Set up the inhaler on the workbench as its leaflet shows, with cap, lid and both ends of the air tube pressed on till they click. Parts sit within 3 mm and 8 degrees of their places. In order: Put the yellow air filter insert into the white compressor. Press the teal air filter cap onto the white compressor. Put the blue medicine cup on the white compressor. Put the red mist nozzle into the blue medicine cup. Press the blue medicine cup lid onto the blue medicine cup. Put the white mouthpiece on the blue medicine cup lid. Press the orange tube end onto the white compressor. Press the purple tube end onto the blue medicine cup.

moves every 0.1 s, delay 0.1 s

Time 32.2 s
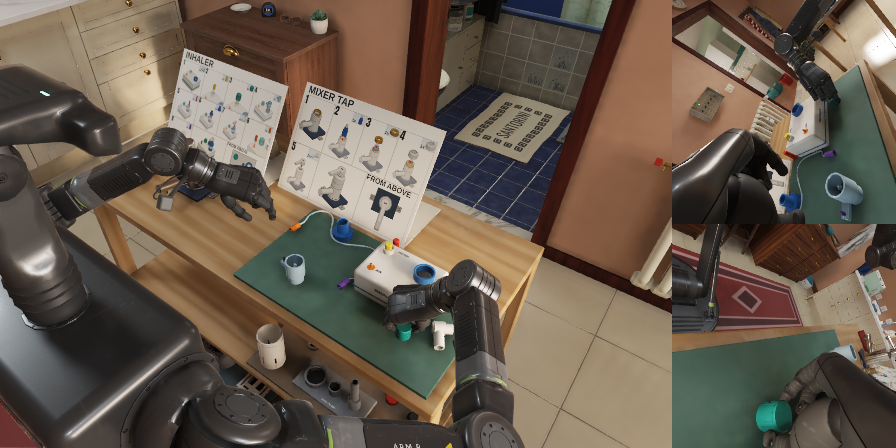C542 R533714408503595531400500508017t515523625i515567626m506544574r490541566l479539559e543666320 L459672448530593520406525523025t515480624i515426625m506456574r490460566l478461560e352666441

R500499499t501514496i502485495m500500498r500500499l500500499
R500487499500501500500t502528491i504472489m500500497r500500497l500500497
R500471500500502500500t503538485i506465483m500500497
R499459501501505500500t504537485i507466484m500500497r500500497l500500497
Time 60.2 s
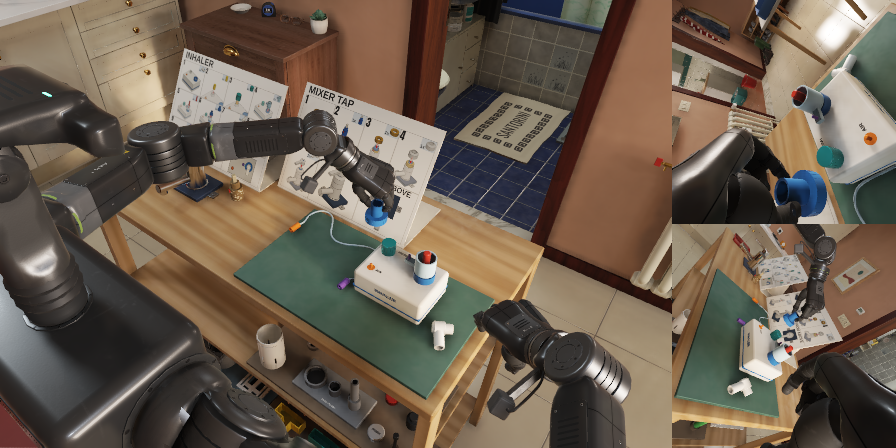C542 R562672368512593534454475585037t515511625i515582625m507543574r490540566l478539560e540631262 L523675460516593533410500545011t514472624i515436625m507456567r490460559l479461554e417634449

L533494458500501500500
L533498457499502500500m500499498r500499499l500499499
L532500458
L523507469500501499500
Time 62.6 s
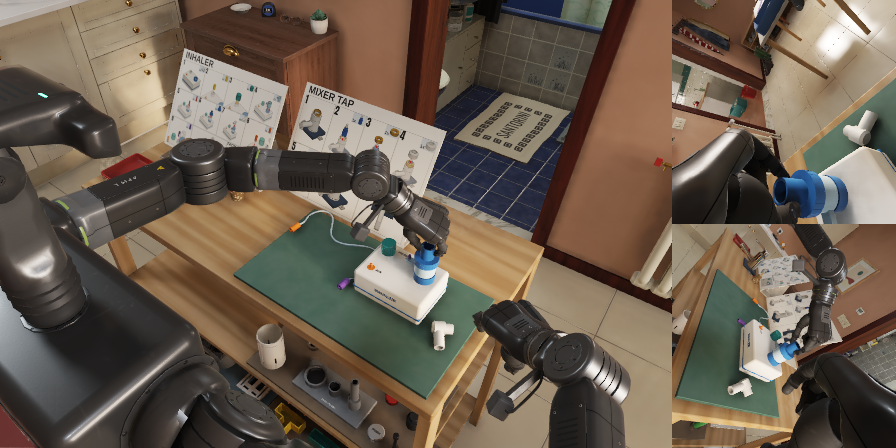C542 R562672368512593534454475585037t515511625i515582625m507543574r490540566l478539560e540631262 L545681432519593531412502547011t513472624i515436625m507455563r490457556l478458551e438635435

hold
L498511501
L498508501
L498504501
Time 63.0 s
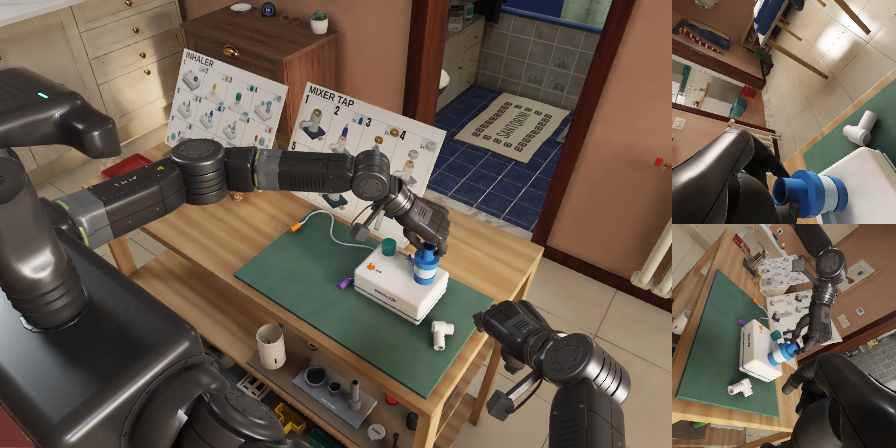C542 R562672368512593534454475585037t515511625i515582625m507543574r490540566l478539560e540631262 L545681432519593531412502547011t512472624i515436625m507455563r490457555l478458551e438635435

L499502501
L499500501
L498499500500497500500
L498499500500494500500
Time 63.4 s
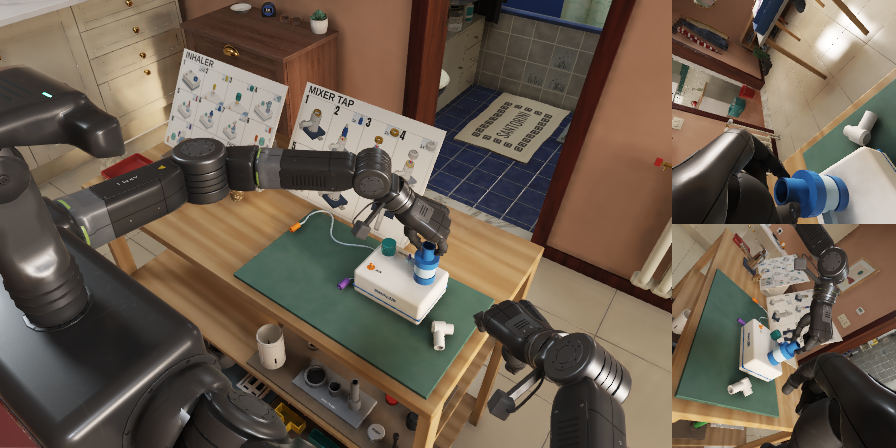C542 R562672368512593534454475585037t515511625i515582625m507543574r490540566l478539560e540631262 L545680432518593531411501546012t514472624i515436625m507455563r490457555l478458551e439635435

L499499500500495500500
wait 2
L498500500
Lt504465485
hold
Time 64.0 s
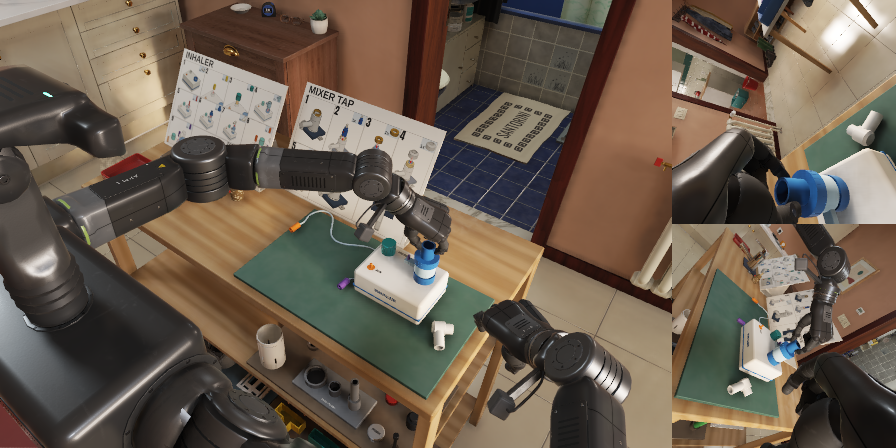C542 R562672368512593534454475585037t515511625i515582625m507543574r490540566l478539560e540631262 L545680432516593532409501541012t514472624i515436625m507455563r490457555l478458551e439634435

R497504504499502501500t500494500i499506500 L498501500t501481494i503519493
R495511512498505502500t500489500i499512500 L498503500t501500500i500501500
R492518523497509504500t500489500i500511500 L498504500t500501500i500499500
R489524531495512506500 Lt500501500i500499500
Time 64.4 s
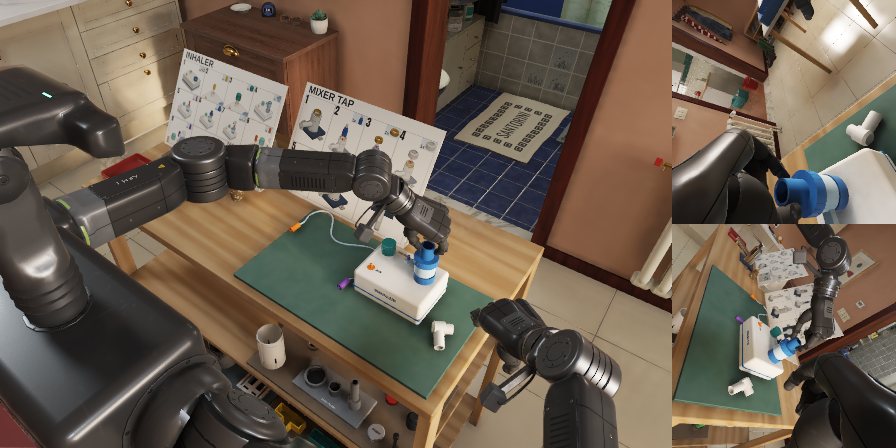C542 R561675371512594531459476588050t515503625i515592626m507543574r490540566l478539560e541634263 L545680432516593532409501542014t514474624i515435625m507455563r490457555l478458551e439634435

R488528536494514506500e511525529 Lt500501500i500498500
R488529537494514506500i500501500 Lt501502500
R488528536495514506500 Lt501508500i500492500m500501504r500501504l500501503
R488530535494515506500 L499500499t501512500i500487500m500501506r500501503
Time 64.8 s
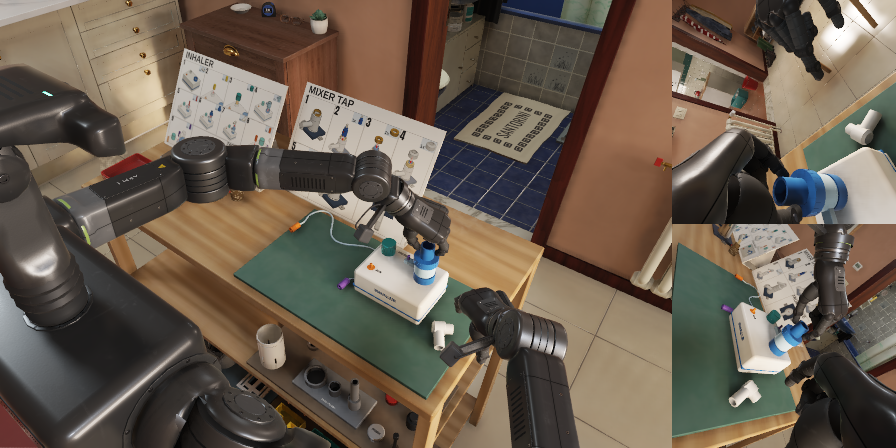C542 R557687386507598521480481596056t515498625i515595626m507543574r490540566l478539560e545645276 L545681432516593532409501541018t514476624i515432625m507455563r490457556l478458551e438634435

R488529535494515505500 Li500490500m500500506r500502506l501502506
R488530536494515506500 Lm499500506r500501504l500501503
R490528531495512505500 L495493499m499500505r500500504l500500503
R492526521497508503500 L489479497r500500503l500500502
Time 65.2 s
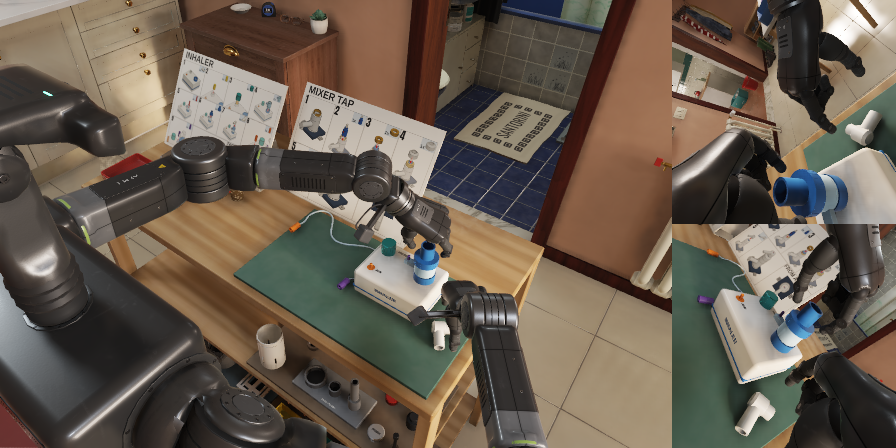C542 R552699401501599511502489599056t515498625i515596626m507543574r490540566l478539560e547656292 L545681432516593532409501542034t515487624i515420625m506456571r490459562l478460556e439634435

R495519511498505501500 L475476500499498499500m500500502e477482519
R497509503 L458486505498497497500r500500502l501500501e460487530
L446496510497497496500t500499500r500500502l501500501e447495534
L442499511496497496500r500501501
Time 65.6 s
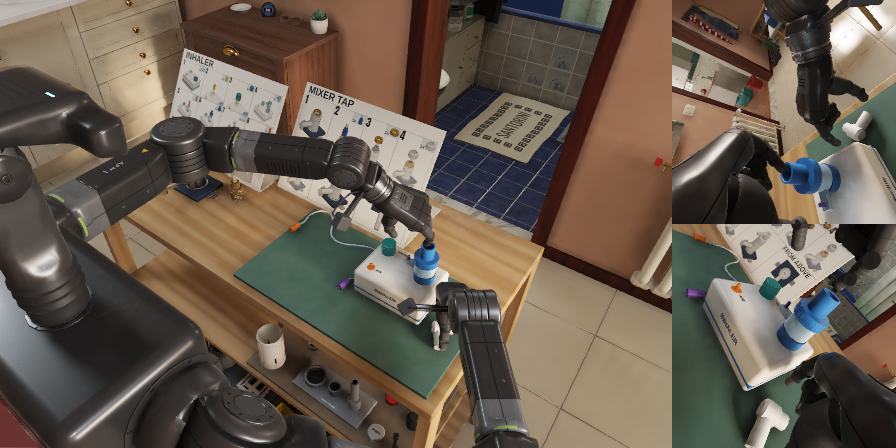C542 R551706405500600509509492599056t515498625i515596626m507543574r490540566l478539560e546661299 L533673433518593531408505539034t515487624i515420625m506456574r490459565l478460558e429629443

L443500511496497497500l500501501
L443501511496497497500
L444501511496497497500
L444500511497497497500e442501509
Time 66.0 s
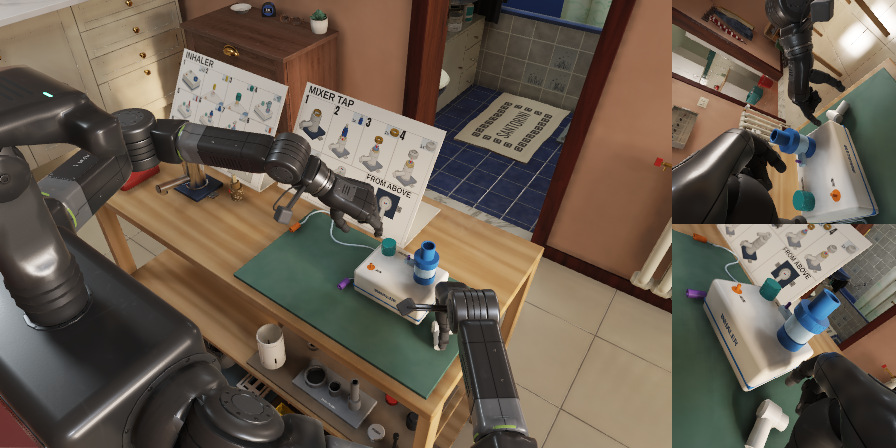C542 R551705405500600509508491599056t515498625i515596626m507543574r490540566l478539560e546661299 L509672438522594527407512534033t515487624i515420625m506456574r490460566l478461559e404631454

L442500511497497497500e438499505
L442501511496497497500e436499500
L442502511496497497500
L443500511497497497500
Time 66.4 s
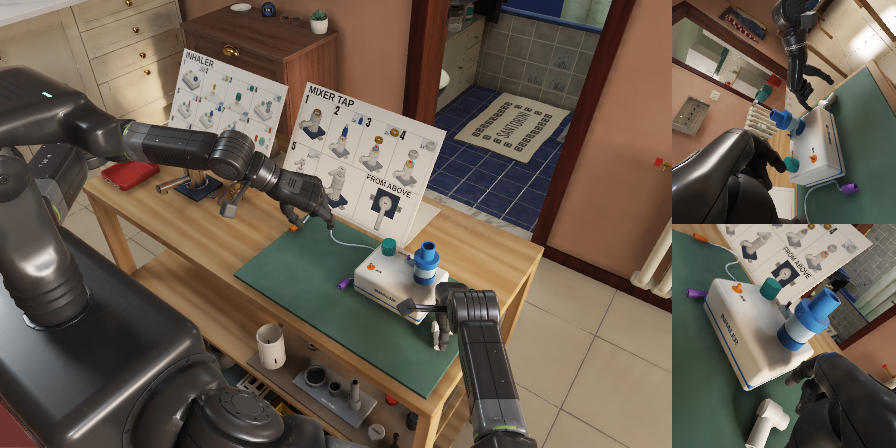C542 R550706405500600509508491599056t515498625i515596626m507543574r490540566l478539560e546661299 L488672442525594524406517530033t515487624i515420625m506456574r490460566l478461559e377632457

L447501510497497497500
L454500509497497497500
L464500507497498498500
L476501504498499499500
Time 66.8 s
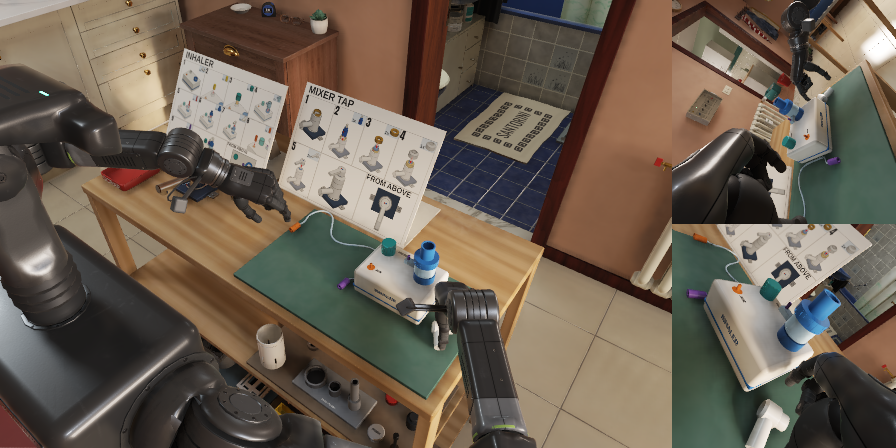C542 R550705405500600509508491599056t515498625i515596626m507543574r490540566l478539560e546661299 L464672447529593521406524524033t515487624i515420625m506456574r490460566l478461559e352632451

L487501502
hold
L500501500
hold
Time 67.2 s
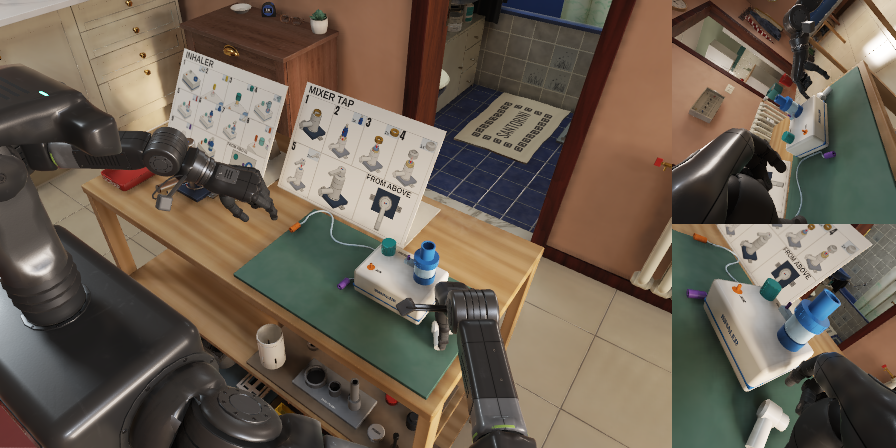C542 R550705405500600509508491599056t515498625i515596626m507543574r490540566l478539560e546661299 L459672448530593520406525524033t515487624i515420625m506456574r490460566l478461559e345632447

hold
hold
hold
R501501499 L500501499
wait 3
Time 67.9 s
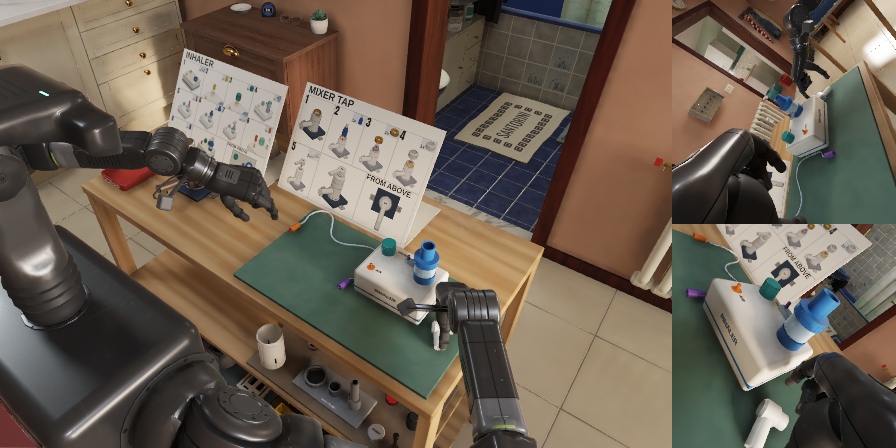C542 R551706405500600509508491599056t515498625i515596626m507543574r490540566l478539560e546661299 L459672448530593520406525523033t515487624i515420625m506456574r490460566l478461559e345632447

R500509501500501501500t500504500i500495500
R500517501
R500519501501501501500t500504500i500496500
R500516501501500501500t500504500i500496500
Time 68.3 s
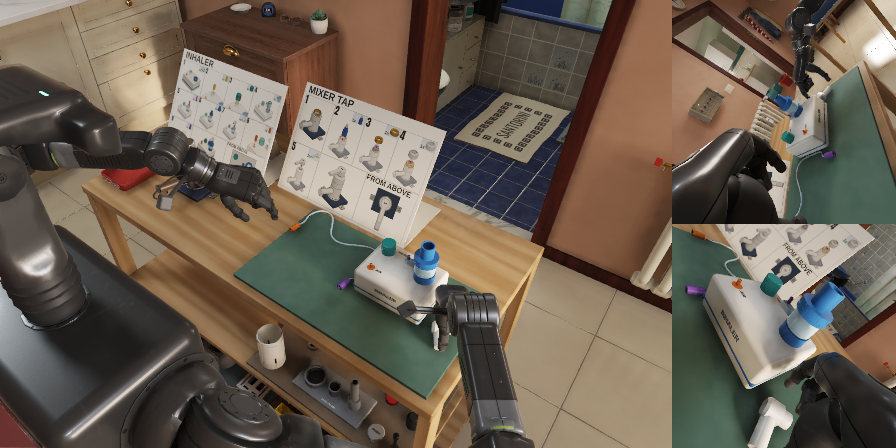C542 R551709406499600508509492599051t515501625i515592626m507543574r490540566l478539560e545663300 L459672448530593520406525524033t515487624i515420625m506456574r490460566l478461559e345632447

R499513501500500501500i500496500
R500509501t500504500i500496500
R500505500t500503500i500496500
R499503499t500503500i500495500
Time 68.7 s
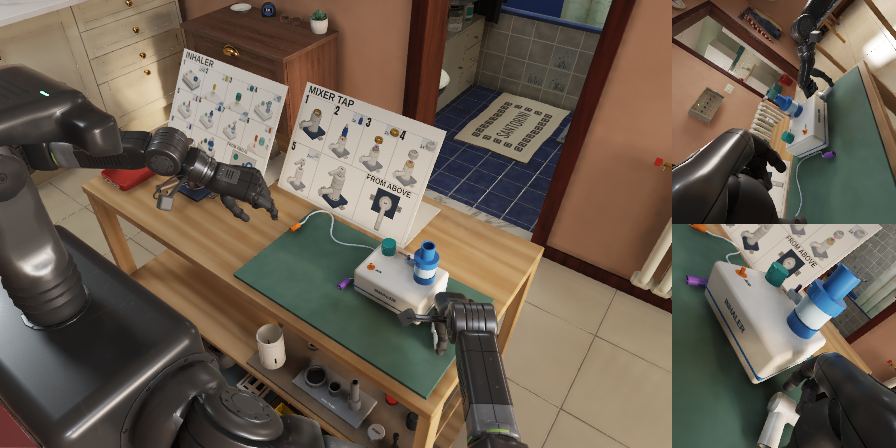C542 R551714406498600509510491599045t515506625i515587626m507543574r490540566l478539560e544665300 L459672448530593520406525524033t515487624i515420625m506456574r490460566l478461559e345632447

R499501499t500503500i500495500
Rt500503500i500495500
Rt500503500i500495500
R500501500t500503500i500495500
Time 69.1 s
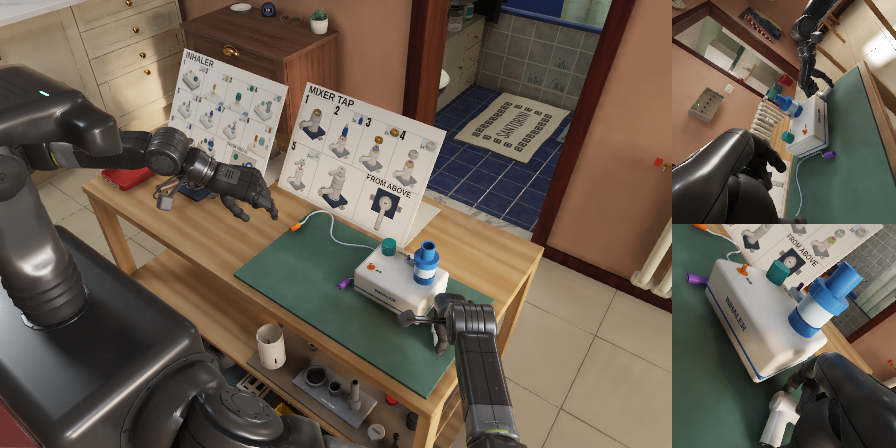C542 R551715406498600509510491599038t515509625i515581626m507543574r490540566l478539560e544665300 L459672448530593520406525524033t515487624i515420625m506456574r490460566l478461559e345632447

hold
R500500500t501510500i501491499m500500498r500501498l501501498
R500500499t501517498i501484497m500500497r500500497
R500499499500500501500t501517498m500500497r500500497l501500497
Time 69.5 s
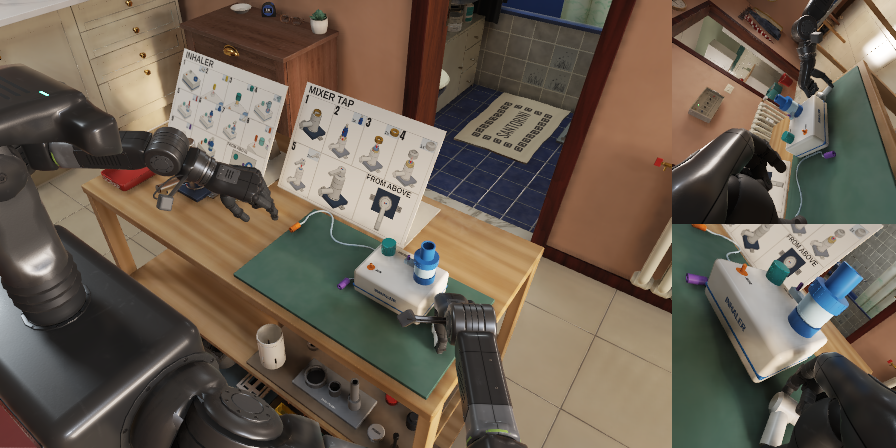C542 R551715406498600509510491599036t515510625i515579626m507543573r490540565l479539559e544665301 L459672448530593520406525524033t515487624i515420625m506456574r490460566l478461559e345632447

R500487500501501503500t501518498i502481497m500500497r500500497l500500497
R500473501502502505500m500500497r500500497
R500471503504503510500m500500497r500500497l500500498
R500475504505504515500m500500497r500500497l501501498
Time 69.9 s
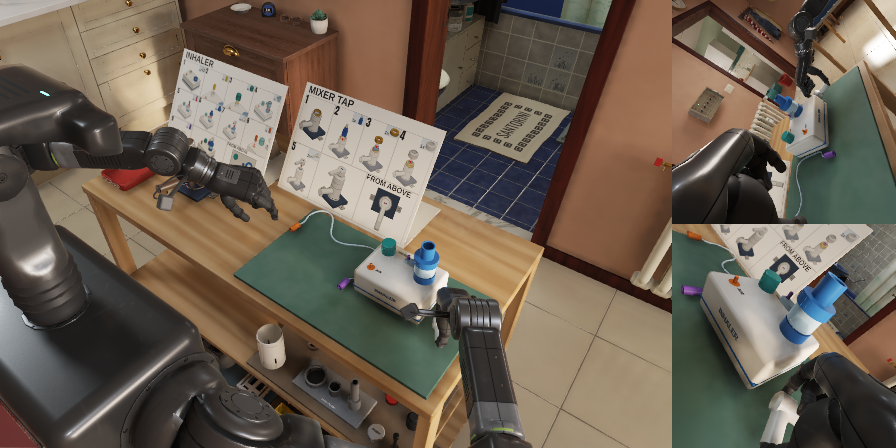C542 R551709407494599510512490599033t515512624i515578625m507543569r490540561l479540556e545663300 L459672448530593520406525524033t515487624i515420625m506456574r490460566l478461559e345632447

R501478504506504517500
R501479504506504517500m500500497r500501497l500501498
R501480504506504517500
R500481504506504517500
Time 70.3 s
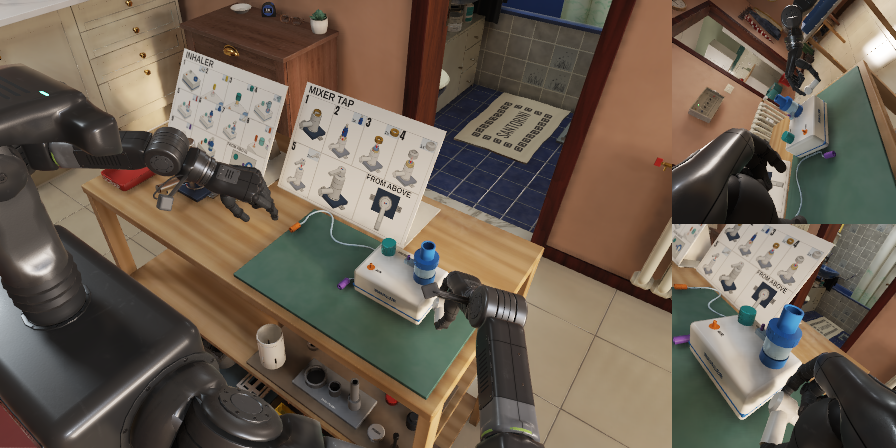C542 R550698409472594520520486597034t515512624i515578626m507543566r490540558l479541553e545662300 L459672448530593520406525524033t515487624i515420625m506456574r490460566l478461559e345632447

R499481504506504517500m500501498r499501499l500501498
R499481504506504517500
R499481505506505516500e501499500
R500480505506505516500m500501500r500502499
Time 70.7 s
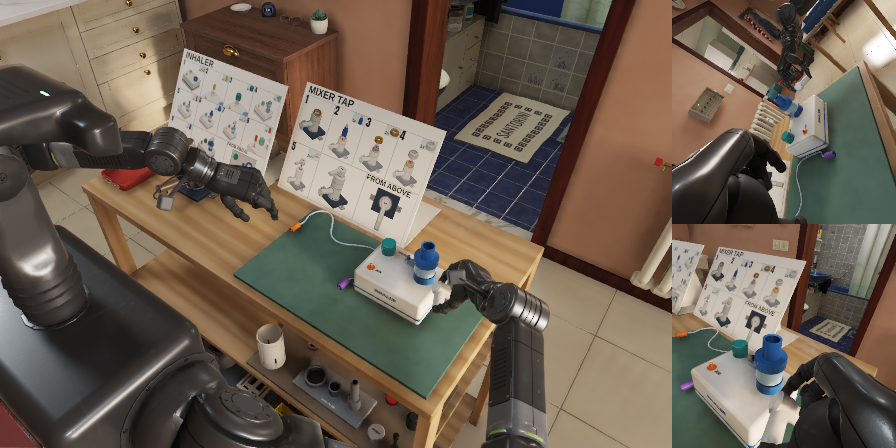C542 R549689411451582530530484594034t515512624i515578626m507544563r490542557l478542551e545663300 L459672448530593520406525524033t515487624i515420625m506456574r490460566l478461559e345632447

R500480504506504517500
R499481504506504517500
R499482504506504517500
R499483504505504517500
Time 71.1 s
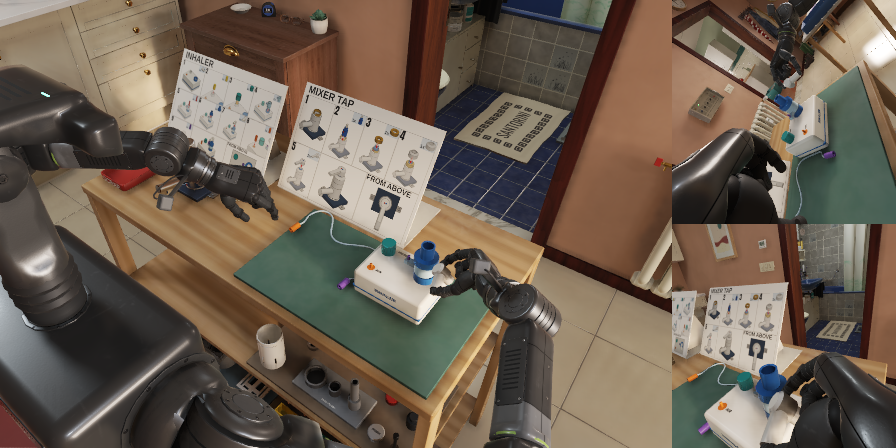C542 R549680414435565540540484590034t515512624i515578626m507545563r490543556l478542551e544665300 L459672448530593520406525524033t515487624i515420625m506456574r490460566l478461559e345632447

R498483505505504517500
R498484507506505517500
R498487508506505516500
R497488509506504517500
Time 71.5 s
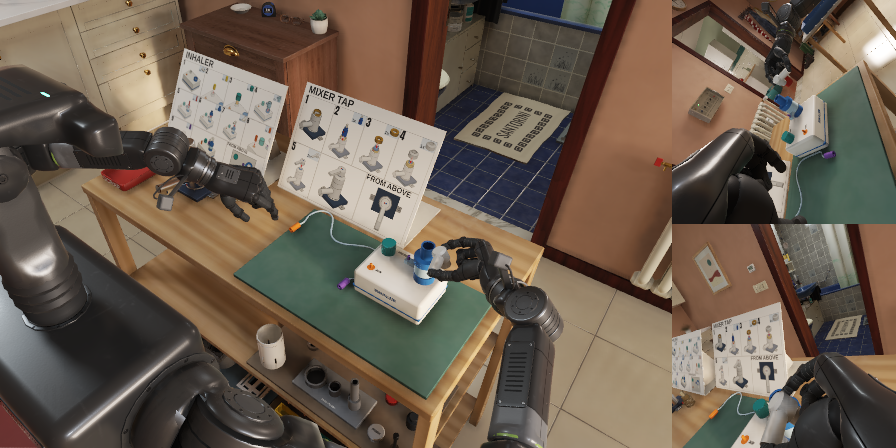C542 R548671417425543549549488586034t515512624i515578626m507545563r490543556l478542551e543668301 L459672448530593520406525524033t515487624i515420625m506456574r490460566l478461559e345632447

R495492512506504517500
R494495514506505517500
R493499517506505517500
R493503518506504515500
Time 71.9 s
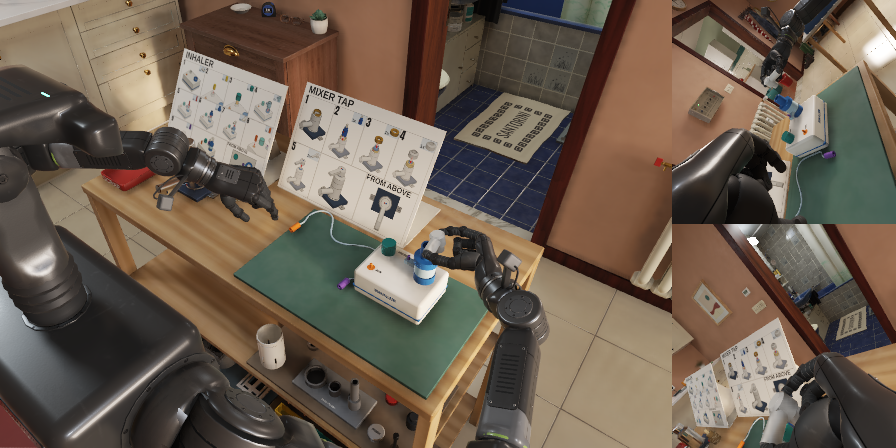C542 R546666422420519557557494582034t515512624i515578626m507545563r490543556l478542551e540673304 L459672448530593520406525524033t515487624i515420625m506456574r490460566l478461559e345632447

R494509515505503512500
R497514509503502508500e492509508
R499511503e497502503
R499505500e500499500
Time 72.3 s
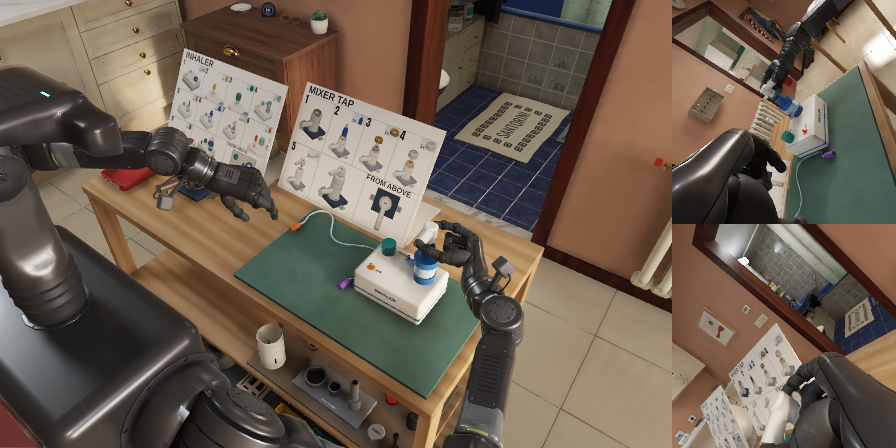C542 R544669429421501561561500579034t515512624i515578626m507545563r490543556l478542551e535680310 L459672448530593520406525523033t515487624i515420625m506456574r490460566l478461559e345632447

Re501499499
hold
hold
R500502499500503500500
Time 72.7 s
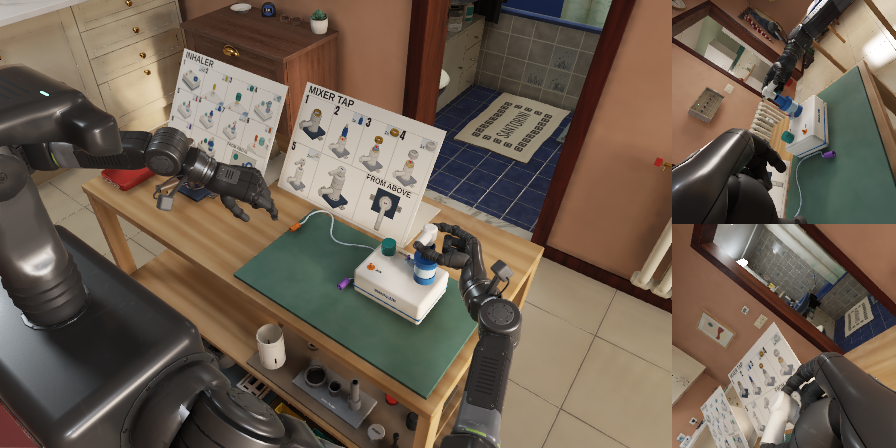C542 R544670429421500562562500579034t515512624i515578626m507545563r490543556l478542551e534680310 L459672448530593520406525524033t515487624i515420625m506456574r490460566l478461559e345632447

R500503498500505501500
R500505498
R500505499
R500506499
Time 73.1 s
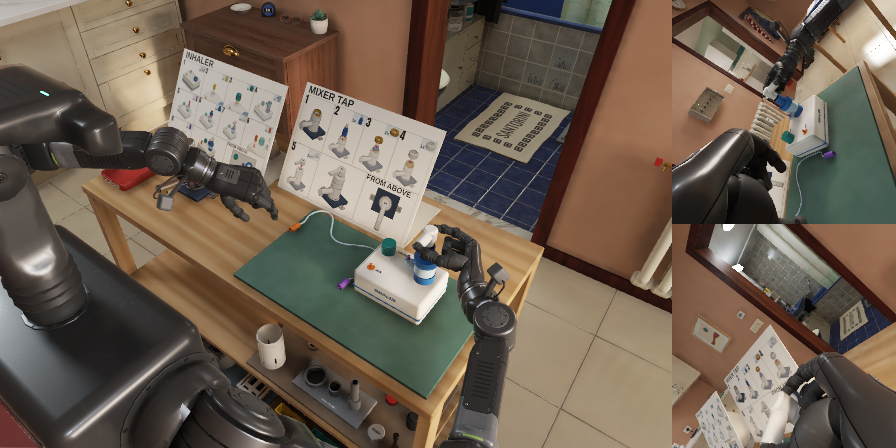C542 R544671429424499565565501576034t515512624i515578626m507545563r490543556l478542551e534681308 L459672448530593520406525524033t515487624i515420625m506456574r490460566l478461559e345632447

R500507499
R500509499
R499509499
R499507499
